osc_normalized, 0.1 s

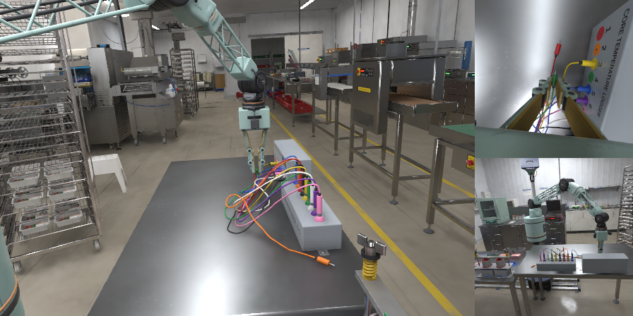R 776 -672 62, 1 0 -100, -4 -100 0, 12. Base. Camera -520 -578 473, 96 -1 -27, -3 -100 -6

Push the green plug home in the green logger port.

[0.002, 0.015, 0.043, 0.000, 0.000, -0.116, 1.00, 0.000, 0.000, 0.000]
